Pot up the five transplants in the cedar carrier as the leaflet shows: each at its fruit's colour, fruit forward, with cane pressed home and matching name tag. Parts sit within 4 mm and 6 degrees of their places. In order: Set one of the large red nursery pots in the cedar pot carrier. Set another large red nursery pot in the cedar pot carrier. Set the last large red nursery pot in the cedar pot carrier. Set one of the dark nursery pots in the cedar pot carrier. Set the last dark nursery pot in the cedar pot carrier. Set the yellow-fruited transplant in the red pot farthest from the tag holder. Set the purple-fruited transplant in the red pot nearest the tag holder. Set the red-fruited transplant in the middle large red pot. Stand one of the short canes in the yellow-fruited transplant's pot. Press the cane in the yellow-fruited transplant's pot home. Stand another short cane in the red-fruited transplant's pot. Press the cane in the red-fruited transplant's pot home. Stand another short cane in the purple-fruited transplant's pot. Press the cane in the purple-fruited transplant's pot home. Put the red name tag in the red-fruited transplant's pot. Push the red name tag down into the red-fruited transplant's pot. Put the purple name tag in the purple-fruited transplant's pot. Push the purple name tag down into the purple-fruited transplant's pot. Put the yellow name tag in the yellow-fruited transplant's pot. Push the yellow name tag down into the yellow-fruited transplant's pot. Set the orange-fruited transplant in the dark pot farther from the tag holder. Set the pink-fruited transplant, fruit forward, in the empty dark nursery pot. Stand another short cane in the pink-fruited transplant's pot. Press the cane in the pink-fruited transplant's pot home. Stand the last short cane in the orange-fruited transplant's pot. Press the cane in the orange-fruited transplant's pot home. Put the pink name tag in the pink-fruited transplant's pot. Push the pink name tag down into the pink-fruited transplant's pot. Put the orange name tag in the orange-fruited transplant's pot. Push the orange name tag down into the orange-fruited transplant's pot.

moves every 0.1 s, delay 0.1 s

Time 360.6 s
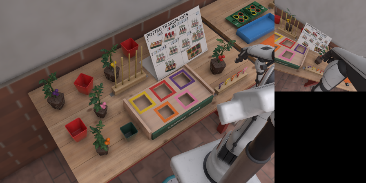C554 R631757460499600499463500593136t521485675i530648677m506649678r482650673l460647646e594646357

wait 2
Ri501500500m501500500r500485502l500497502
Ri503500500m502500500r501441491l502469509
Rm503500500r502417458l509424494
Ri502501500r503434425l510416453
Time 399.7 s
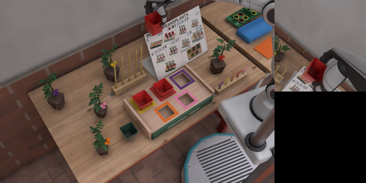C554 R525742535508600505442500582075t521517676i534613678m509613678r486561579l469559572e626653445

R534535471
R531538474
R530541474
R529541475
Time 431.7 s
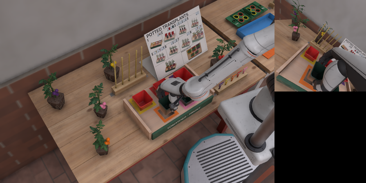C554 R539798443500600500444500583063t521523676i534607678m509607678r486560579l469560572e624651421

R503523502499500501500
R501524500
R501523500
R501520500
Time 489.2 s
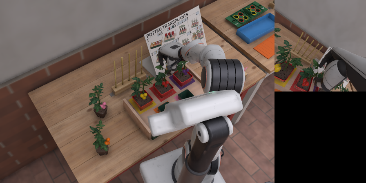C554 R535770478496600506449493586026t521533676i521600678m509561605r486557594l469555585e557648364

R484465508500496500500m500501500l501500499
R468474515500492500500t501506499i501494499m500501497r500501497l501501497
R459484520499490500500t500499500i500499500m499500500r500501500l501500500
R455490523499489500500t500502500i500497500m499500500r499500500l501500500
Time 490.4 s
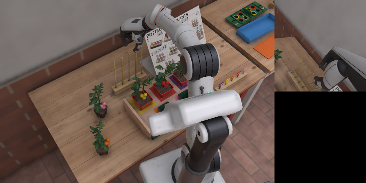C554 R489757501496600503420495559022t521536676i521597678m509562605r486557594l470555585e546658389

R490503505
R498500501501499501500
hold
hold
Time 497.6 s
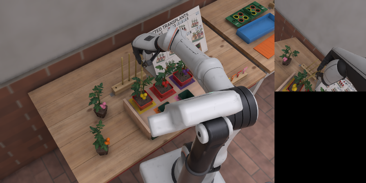C554 R506742460498600508431492572000t521554676i523578677m509564589r485561580l469559572e558646340

hold
hold
R500507499
R499514500
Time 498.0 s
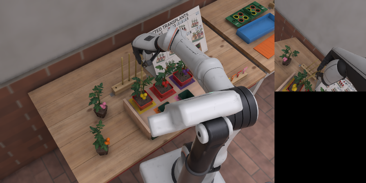C554 R505742460498600509431492572000t521554676i523578677m509564589r485561580l469559572e558646340

R500515500
R500511500
R501509499
R501507500
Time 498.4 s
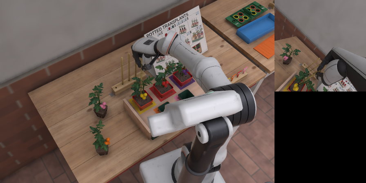C554 R505748460498600508431492572000t521554676i523578677m509564589r485561580l469559572e557646342

R501504500
hold
hold
hold
R500511500
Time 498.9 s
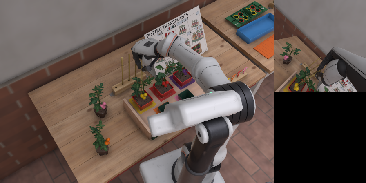C554 R505750460498600508431492572000t521554676i523578677m509564589r485561580l469559572e557646343

R500521500
R500522499
R501516499t501507498i501494498
R501508499t500502499i500498499
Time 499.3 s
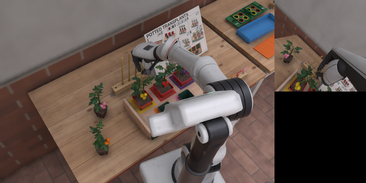C554 R505757460498600508431493572000t521554676i523578677m509564589r485561580l469559572e556646347

Rt500499500i500501500
Rt500499500i500501500
Rt500498500i500502500
Rt500498500i499502500
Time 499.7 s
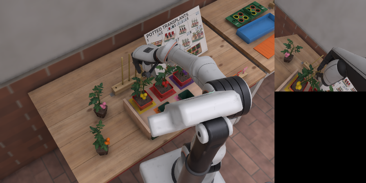C554 R505759460498600509431492572000t521552676i523579677m509564589r485561580l469559572e556646348

Rt500494500i499507500m500499502r500499502l500499502
Rt500488500i498513500m500501505r500498506
Rt501487501i499515501m500499507r500499505l501498507
Rm500498511r500498509l501499505
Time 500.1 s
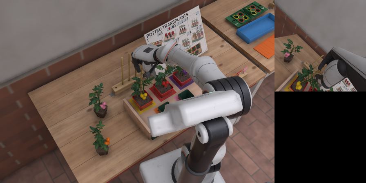C554 R505759460498600509431492572013t521542676i522590677m509565593r486559584l469558575e556646348

hold
Rm500500503r500499506l501498504
Rt500499500m500500503l501498504
Rr500500502l501499504
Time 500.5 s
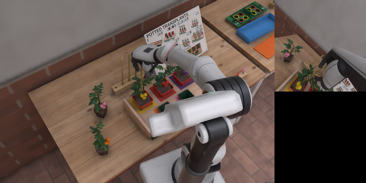C554 R505759460498600508431492572022t522536677i522597678m509562601r486557592l469556580e556646348

R500498500
R500493500m499500502
R501487499
R503485498l500500501
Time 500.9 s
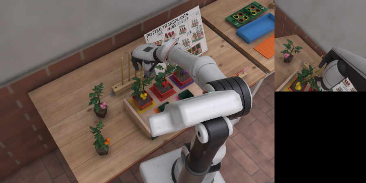C554 R505757460498600508431492572022t522536677i522597678m509562605r486557594l470555584e556646347

R505486496m500500501
R507491493
R509496491
R510499490
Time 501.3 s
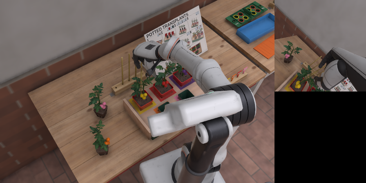C554 R507753458498600509431492572022t522536677i522597678m509561605r486557594l469555585e557646342

R510501491
R507505494
R503509497
R501511499
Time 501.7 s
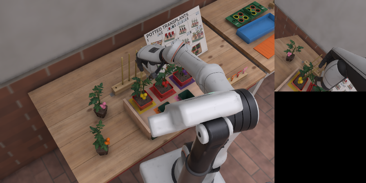C554 R510754455497600509432492572022t522536677i522597678m509561605r486557594l469555585e558646338

R501513499
R502513499
Ri499501500
hold
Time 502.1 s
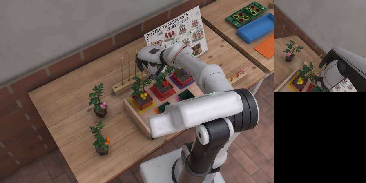C554 R510754455496599511432489572021t522536677i522596678m509561605r486557594l469555585e558646339

Ri499502501
hold
hold
R501503499
R500496501t500503500i500499501
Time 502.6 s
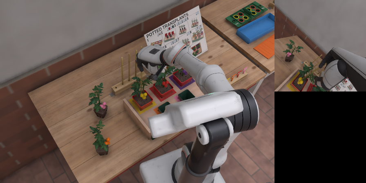C554 R510754455496599511432489572022t522536677i521597678m509562606r486557594l469555585e558646339

R493494509t500509500i501492500
R488496515t500512500i501486500
R488504515t500512500i501486500
R491510511t500501500i500496499
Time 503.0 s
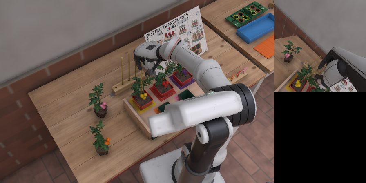C554 R508753458498600508431492572010t522544677i522590679m509561606r486557594l469555585e557646342

R495514506t500505499i501493498m500500498r500500498l501501498
R499515501t499503500i500497500m500501500r500500501l501500500
R501509499t500504500m500500501r500500501
R501502499t500501500i500499500m500500501r500500501
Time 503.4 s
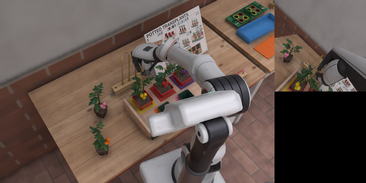C554 R505759461498600508431493572000t521551676i523580678m509562605r486557593l470556584e555646349

Rt501506498i501494498m500500498r500500498l500501498
Rt500502500i500497500m500500499r500500499l500501500
Rt499500500i500501500
Rt500504499i500497499m500500499r500500499l501500500
Rt501508497i501493497m500500495r500500496l501500496
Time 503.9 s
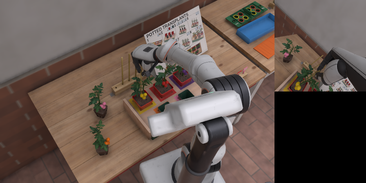C554 R505760461498600508431492572000t521552677i523579678m509562604r486557593l470556584e555646349

Rt501509497i501491497
Rm500500495r500500496l501501496
Rm500500496r500501496l501501497
Rm500500496r500501496l501501497
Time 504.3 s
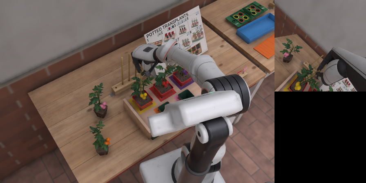C554 R505760461498600508431492572000t521553676i523578677m509562599r486557588l470557579e555646349

Rm500500496r500501496l500500497
Rt501507498i501494498m500500496r500501496l500500497
R500498500t501505499i501496499m500500496r500501496l500501497
R500496500t501504499i501497499m500501497r499502498l500501498
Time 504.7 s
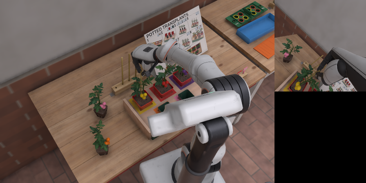C554 R505760461498600508431492572000t521553676i523578677m509563594r486558583l470557575e555646349

R501495500t500503499i500498499m500500499r499502500l500501500
R501494499t500502500i500499500m500500502r499501502l500499502
Rm500499504r500499504l501499503
Rt501501500i500499500m500499505r500499504l501499503
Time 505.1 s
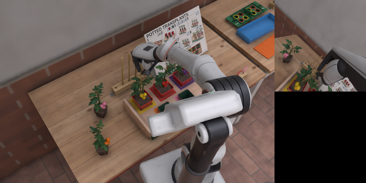C554 R505758461498600509431492572000t521553676i523579678m509563593r486559583l469558576e556646348

Rt500501500m500499505r500499504l501499503
Rm500500504r500499503l501499503
Rm500500503r500499503
Rl500500502
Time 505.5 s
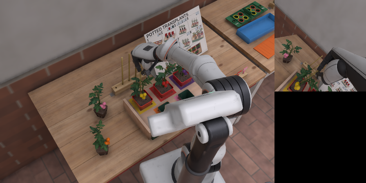C554 R505758461498600509431492572000t521553677i523579678m509562599r486558588l470556579e556646348

Rm500500502
Rr500500501
R501498500
R501490500t500501500i500499500m500500499
R500481502t500499500i500501500r500500499
R496478512500498500500t500498500i500502500
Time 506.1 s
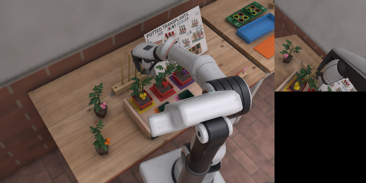C554 R505756462498600508431492572000t521554677i523578678m509562601r486558590l469556581e556646347

R492480525499496500500t500495500i499505500m500500501r500500501
R489486536498495501500t500491500i499510500m500500503r500500503l500499502
R488490543499495501500t500486500i498515500l500500502
R487495545500494501500t500487500i499514500m500500503r500500503l501500502
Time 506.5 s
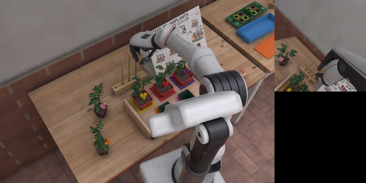C554 R502748469497600508429493570000t521550677i523581678m509562601r486557590l469556581e554646355

R487499545500494501500
R487506544500494501500
R488513542500494502500
R489520537500495502500l500499501
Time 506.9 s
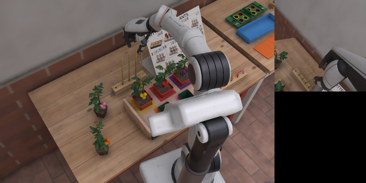C554 R495748491496600504422494562022t521536677i522597678m509562605r486557594l470556584e549652376

R491523532501496501500
R493520523502496501500
R495514515
R498506507501499502500
